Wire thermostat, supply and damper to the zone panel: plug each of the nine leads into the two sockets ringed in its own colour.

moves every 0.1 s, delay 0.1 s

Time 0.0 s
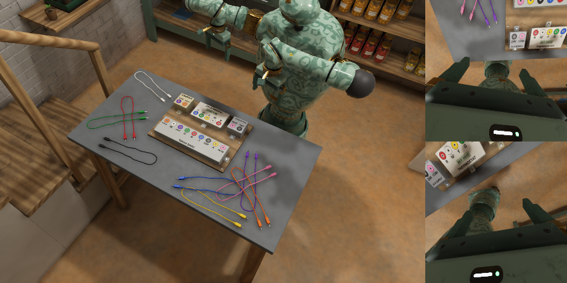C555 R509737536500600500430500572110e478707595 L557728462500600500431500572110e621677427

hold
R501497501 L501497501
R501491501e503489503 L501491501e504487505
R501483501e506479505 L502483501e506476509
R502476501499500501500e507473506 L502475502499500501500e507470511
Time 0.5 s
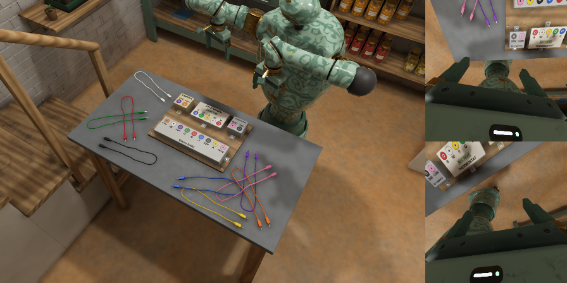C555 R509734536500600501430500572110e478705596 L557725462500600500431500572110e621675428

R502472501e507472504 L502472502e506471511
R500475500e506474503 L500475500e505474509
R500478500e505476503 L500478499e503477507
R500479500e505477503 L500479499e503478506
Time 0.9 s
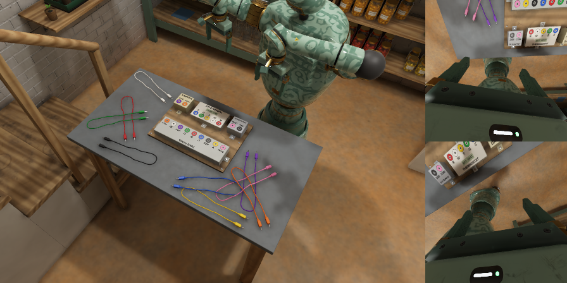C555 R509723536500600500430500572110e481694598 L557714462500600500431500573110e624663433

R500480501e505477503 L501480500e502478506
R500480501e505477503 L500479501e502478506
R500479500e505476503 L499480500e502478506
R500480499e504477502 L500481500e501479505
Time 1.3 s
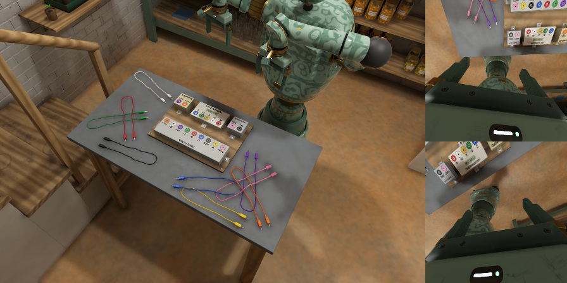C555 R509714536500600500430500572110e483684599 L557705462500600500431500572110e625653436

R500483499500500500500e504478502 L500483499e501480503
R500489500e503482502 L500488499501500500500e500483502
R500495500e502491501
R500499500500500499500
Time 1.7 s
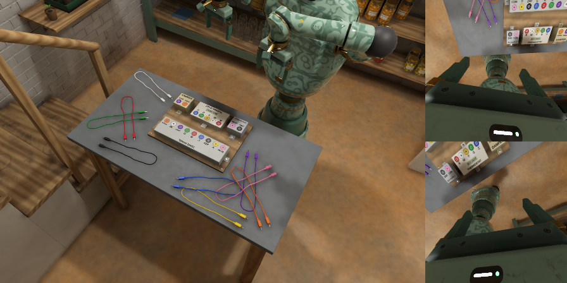C555 R509708536500600500430500572110e485674600 L557700462500600501431500573110e625644437

hold
R500498500500500500500
hold
R499502501
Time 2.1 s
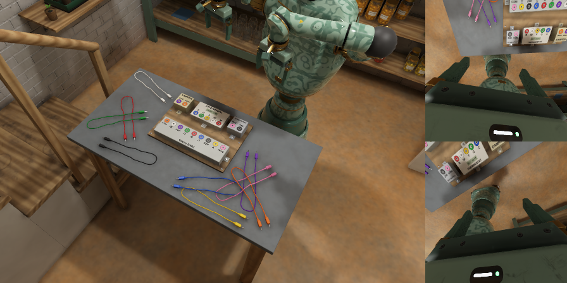C555 R509709536501600500430500572110e485674600 L557700462500600501431500573110e625645437

R494512501499500502500
R488524501497500504500
R481538503496500505500
R476549504495500505500
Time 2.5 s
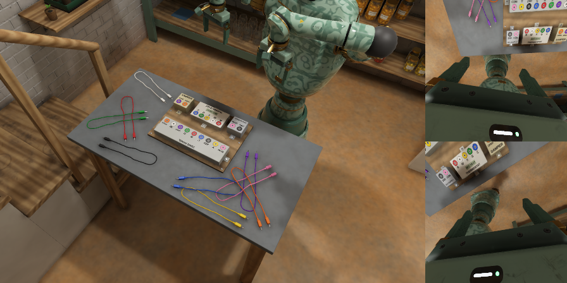C555 R504718536496600497430499572110e485680605 L557700462500600501431499572110e625645437

R474554504495501505500
R474554503496501505500 L500500500
R474554503496500505500
R475550503495500505500
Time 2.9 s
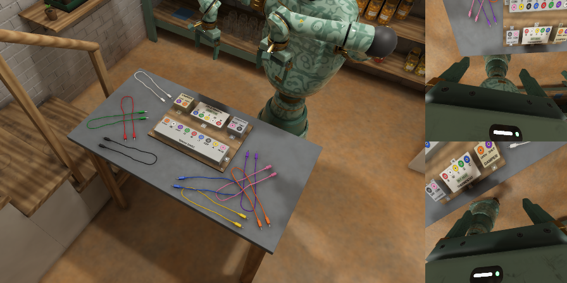C555 R493742537490599491431500572110e487691614 L557700462500600501431499572110e625645437

R481539503496500505500
R488525503497500504500
R494512501
R498503500499500501500
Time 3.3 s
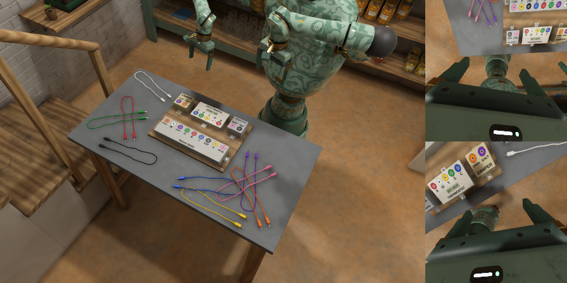C555 R487754538485598486431499572110e488695618 L557700462500600501431500572110e625645437

hold
hold
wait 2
B502500497
B505499487
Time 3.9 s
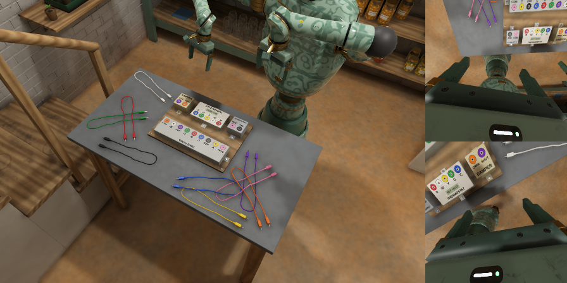C555 R487754538485598486431500572110e488695618 L557700462500600501431500573110e625645437

B510498475
B516497463
B521496453
B523495444
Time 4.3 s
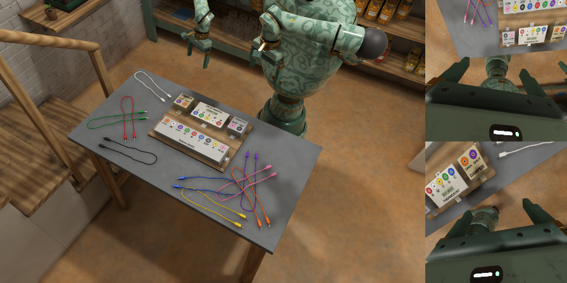C555 R484754544484598487436499576110e490695623 L548700463500600501436499577110e615645434

B525494440
B526494438
B526494438
B524494442
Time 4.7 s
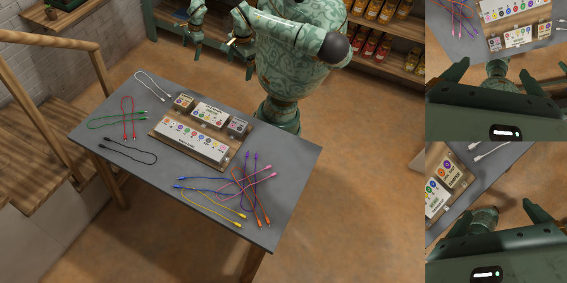C555 R475754561482598490450500586110e495695638 L525700470500600501450500587110e585645430

B522495449
B518496458
B513498468
B508499481
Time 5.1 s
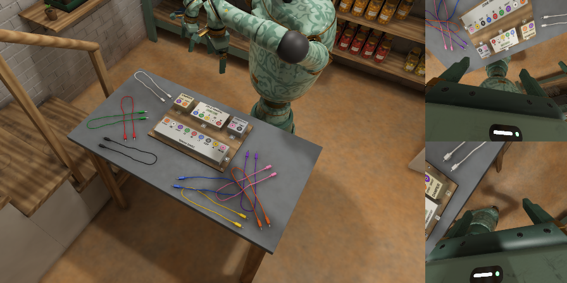C555 R470754577481598493463500593110e502695650 L505700480500600500464500593110e559645431

hold
hold
L501499500
hold
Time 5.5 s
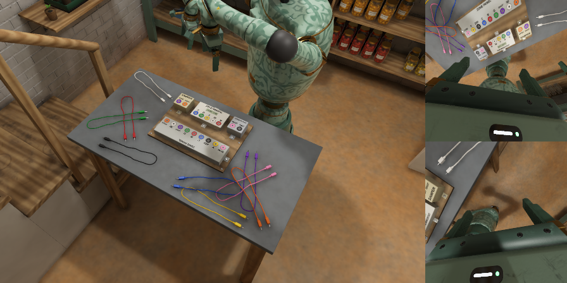C555 R469754580480598494467500594110e504695652 L501700482500600501467500594110e554645431

hold
hold
hold
L508508492503499496500
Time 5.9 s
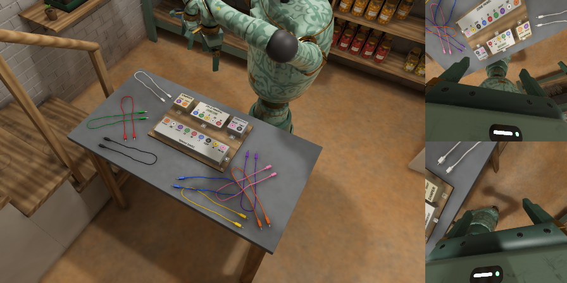C555 R469754580480598494467500594110e504695652 L501700482500600501467500594110e554645431

L516518482505499492500
L524530469507498489500
L531538462507498488483
L535541459507498488500
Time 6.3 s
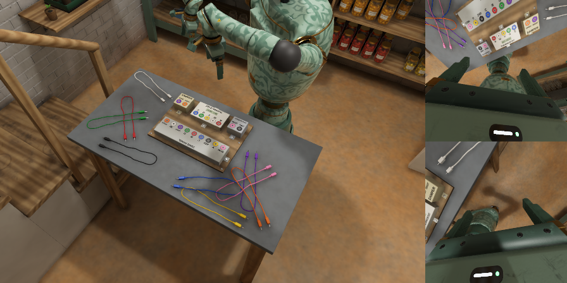C555 R469754580480598493467500594110e504695652 L507707475510599507465497594110e557651423

L535541459506498489482
L535541460505498489500
L535542459504498489483
L534542459503499489500
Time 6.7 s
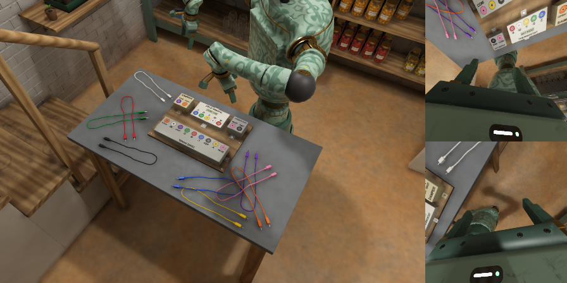C555 R469754580480598493467500594110e504695652 L524727456527595518461493592062e572669406

L534543460503499489483
L534544460503498488500
L533544460503498488482
Re500501500 L533544462503499488500e518530493
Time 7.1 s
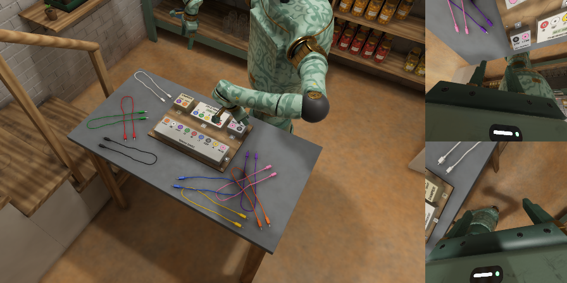C555 R469754580480598493467500594110e504695652 L538745439541588525458495590028e583682401

L532545463503499488500
L531548465503499487500e503528498
L529551468503499486500e494527500
L525556476503499487500
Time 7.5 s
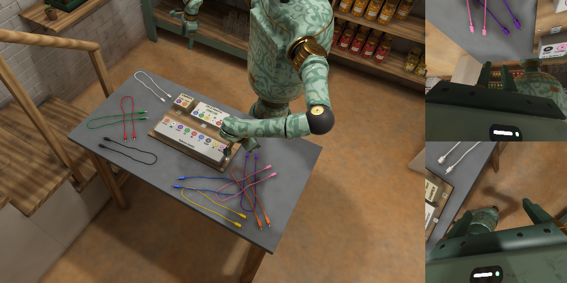C555 R470754580480598493467500594110e504695652 L552765424556577531455497589024e585693400

L519558484503500489500
L512547493501500494500e485529505
L506532499
L502516501
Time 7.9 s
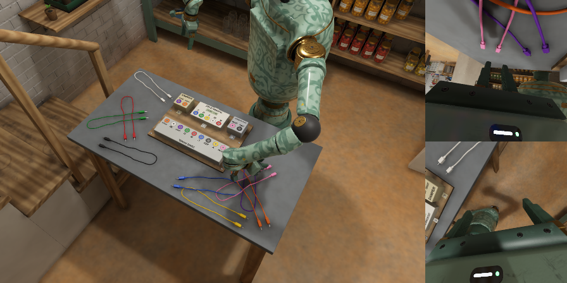C555 R469754580480598494467500594110e504695652 L559787419566567535454500589024e579705401

hold
hold
hold
L500500500
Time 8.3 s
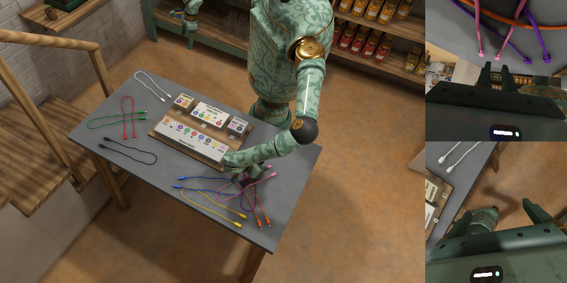C555 R469754580480598494467500594110e504695652 L559789419566567534454500589024e579705401

hold
L504501502
L511502507
L515508509
L515515508
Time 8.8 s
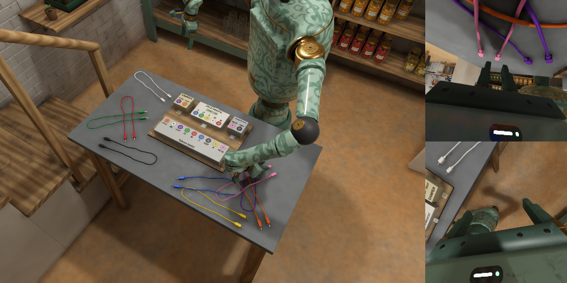C555 R469754580480598494467500594110e504695652 L562790421565568534454500589024e581706401

L511519506500501500500
L506518504
L503514502
L502508501
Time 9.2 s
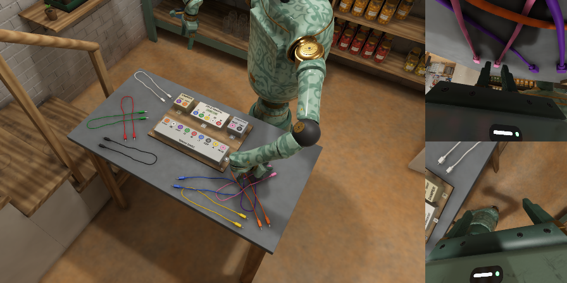C555 R469754580480598494467500594110e504695652 L566798423566567533455500589023e581709402

L501507500500499500477
hold
hold
L502507500
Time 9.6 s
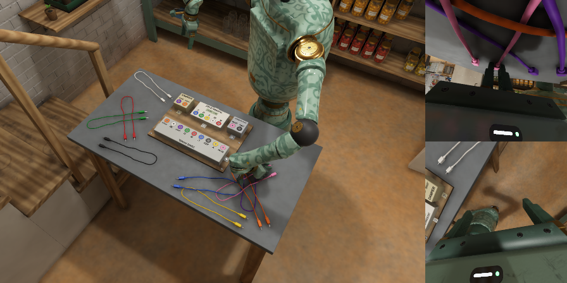C555 R470754581480598493467500594110e504695652 L566798423566567534454499589011e580709402

hold
hold
L502493500
L502476500499502502500
L499454501499509502500
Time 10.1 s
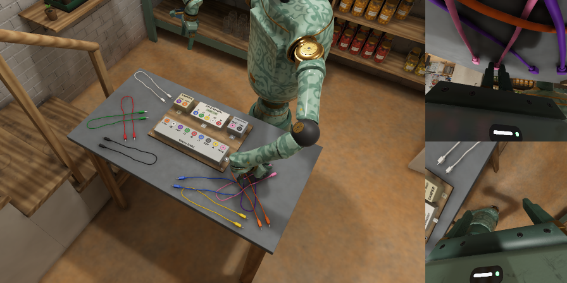C555 R469754580480598494467499594110e504695652 L566794423566568533455500590011e583707401

L496442503500517501500
L493447504500526502500
L489459504499532503500
L485469505499535505500
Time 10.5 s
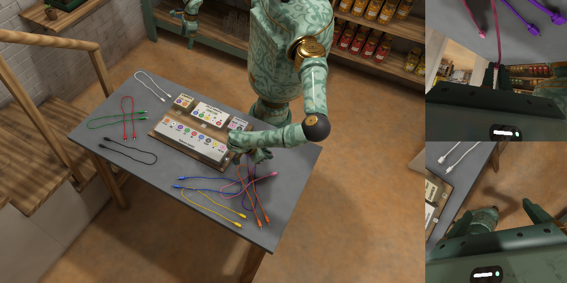C555 R469754580480598494467499594110e504695652 L563773424569572508488500599011e585698400

L483475506500536507500
L481481508502536508500
L478485509503535509500
L476489509505533511500
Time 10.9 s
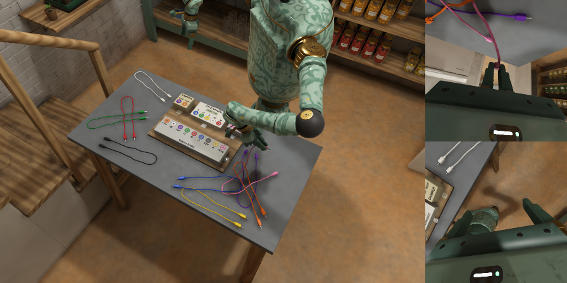C555 R469754580480598494467499594110e504695652 L555764427556580476540500592011e579694400

L475491509508533512500
L474494510511532513500
L472495511513531513500
L470497511517529513500
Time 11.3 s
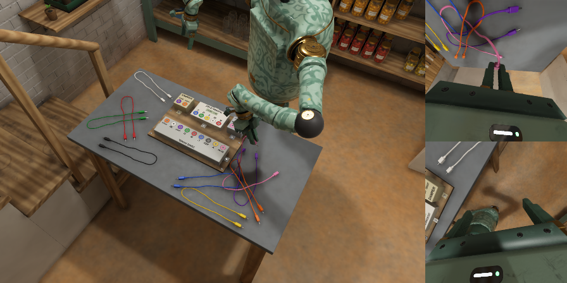C555 R469754580480598494467500594110e504695652 L543761431526592469577500563011e581696400

L469499511520527512500
L470501511523525511500
L470502511526523510500
L471505511529521509500
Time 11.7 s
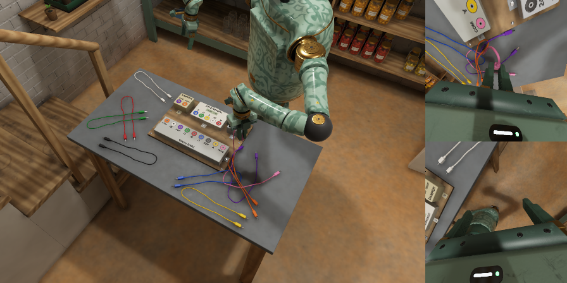C555 R469754580480598494467500594110e504695652 L532761435505599490594499534011e588698399

L473507510531518508500
L475510508533515506500
L478514507535512504500
L482522506535509503500
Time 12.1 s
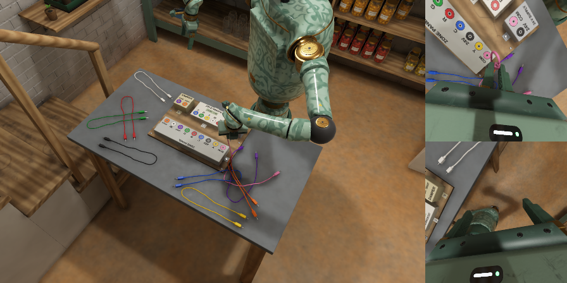C555 R470754580480598494467500594110e504695652 L521765439498594535600499508011e591701400

L486529504532506502500
L492532502521503501500
L497528501
L500516501
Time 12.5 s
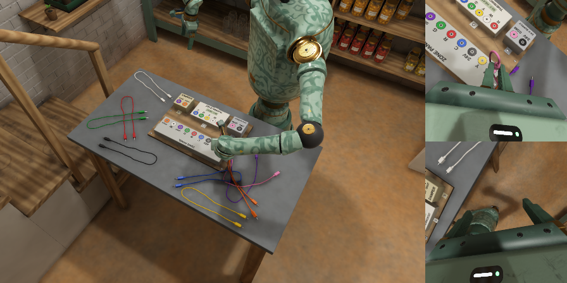C555 R469754580480598494467499594110e504695652 L516778441500574567600501499011e584712402

L501506500
L501501500
hold
hold
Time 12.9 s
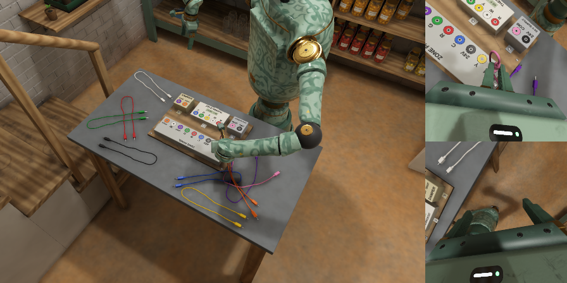C555 R469754580480598494467500594110e504695652 L516780441500575567600501499011e584713402

hold
hold
hold
L498503501
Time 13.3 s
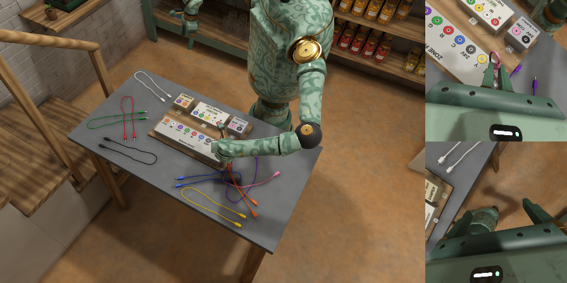C555 R469754580480598494467500594110e504695652 L516779441500575567600501499011e584713402

L497506501499500500500
L498506501
L499504501
L500505500
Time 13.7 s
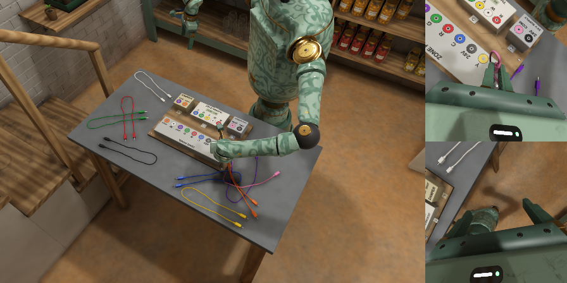C555 R469754580480598494467500594110e504695652 L515782441500575566600501499011e583714403

L501505500e497500500
L501503500e498498499
hold
hold
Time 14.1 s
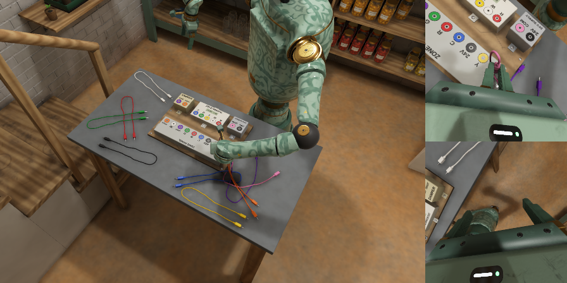C555 R469754580480598494467500594110e504695652 L515783441500575566600501499011e582714403

hold
L500504500
L500508500
L500512500
L500514500
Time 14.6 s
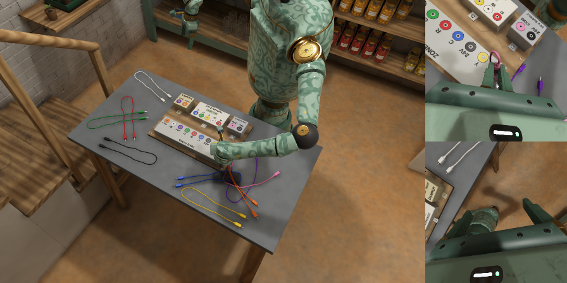C555 R470754580480598493467500594110e504695652 L515785441500575567600501499011e581715403

L500512500
hold
L500505500
L500500500
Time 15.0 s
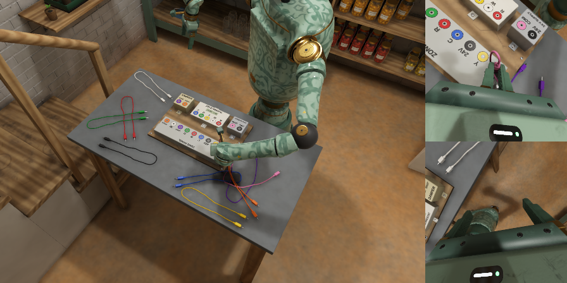C555 R470754580480598493467500594110e504695652 L515786441500574567600501499011e581715403

L500498500
hold
hold
hold
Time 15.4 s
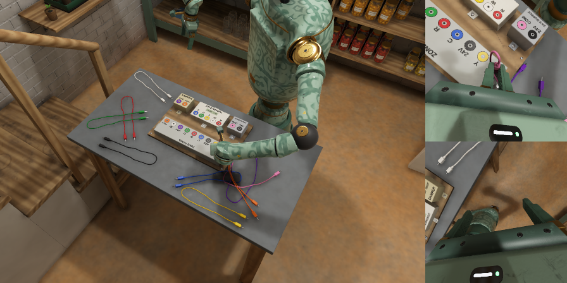C555 R469754580480598494467500594110e504695652 L515785441500575566600500499011e582715403

L500498500500500500510
L500498500500500500509
hold
hold
L501499499
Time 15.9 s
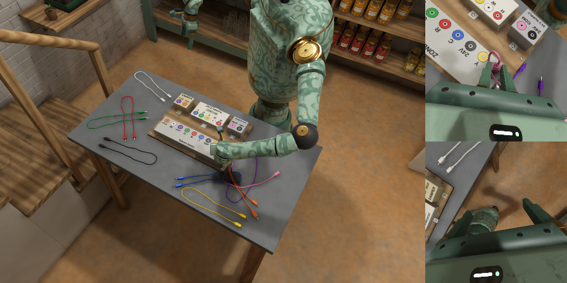C555 R469754580480598494467500594110e504695652 L515785441500575566600500500020e582714403

L501488494
L501476487499500500500
L503465480490498500500
L506461477479496500503
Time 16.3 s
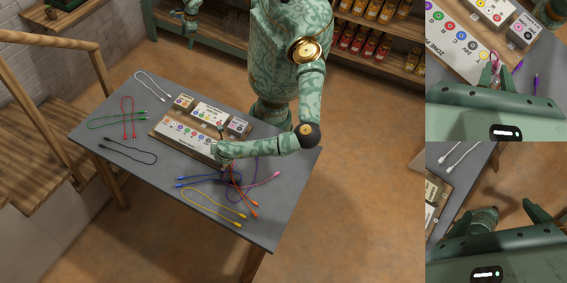C555 R469754580480598494467499594110e504695652 L516776436499579561600500500020e585710401

L510467479471494499500
L514477482468492498500
L517487484468490497500
L520492485468488496500
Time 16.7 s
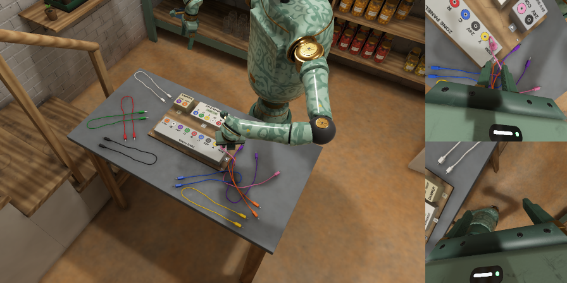C555 R469754580480598494467500594110e504695652 L521766428497598521599500512023e593701399

L523496487469486494500
L525499487470484492504
L526502487473481491500
L527504488475479490500e477497502
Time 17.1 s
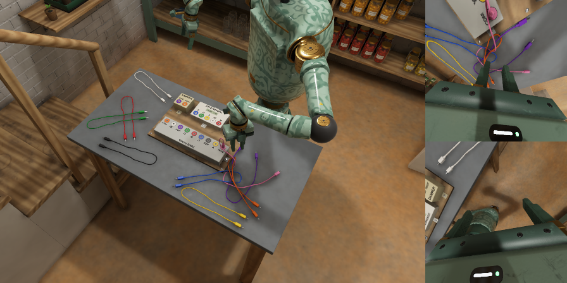C555 R469754580480598494467500594110e503695652 L530765423505598483595500531027e592700399

L529505488477477488500
L529506489479475487500
L529508489482473486500
L528509489485471485503
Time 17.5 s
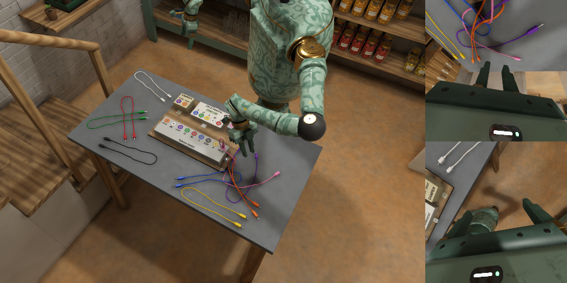C555 R469754580480598494467499594110e504695652 L543767418535584459576501565027e580698400

L527510490488469486500
L526511492491468487500
L524511493494468488500
L522512493496468489500
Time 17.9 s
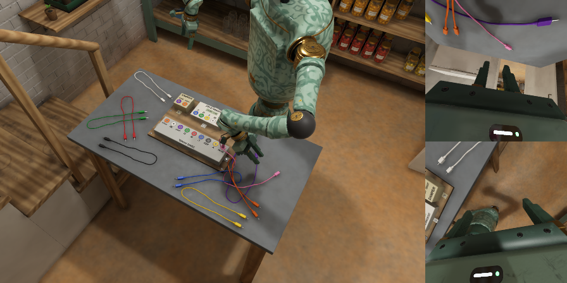C555 R469754580480598494467500594110e504695652 L554772414567569472539500592030e574698402

L521514494498467491500
L519517495499467493500
L516522497500467494500
L514527498500470495500
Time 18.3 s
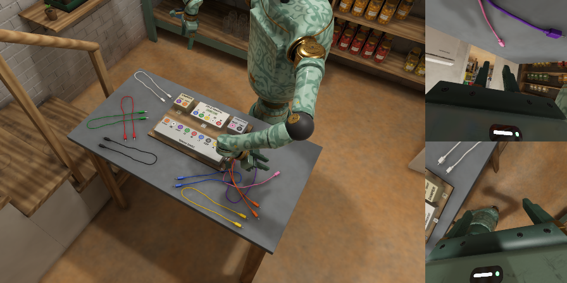C555 R469754580480598494467500594110e504695652 L561778412580560503497500600030e574700402

L511528499500482498500
L508525501500493500500
L504515501
hold
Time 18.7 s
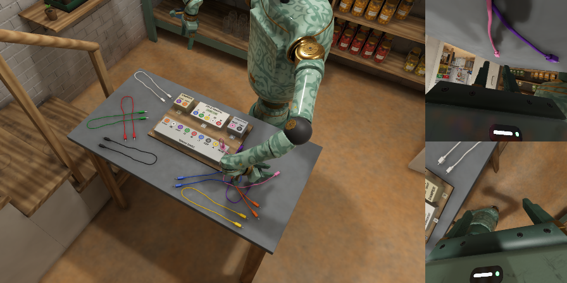C555 R469754580480598494467500594110e504695652 L565789412579557522473500596030e574708403

L500500500
hold
hold
hold
L509501503
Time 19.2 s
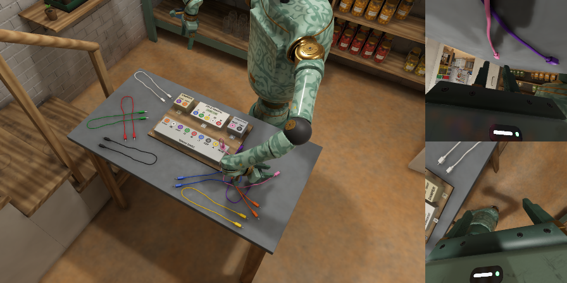C555 R469754580480598494467500594110e504695652 L565789412579557522474500597030e574708403

L517503505
L520509505500501500500
L518515505
L512517503
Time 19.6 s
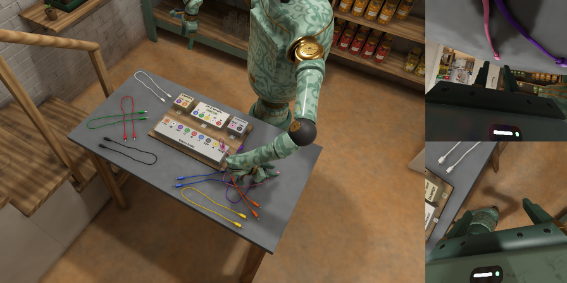C555 R470754580480598494467500594110e504695652 L573793414579557521475500597030e579709402

L506515501
L503510501
L501506501500500500470
hold
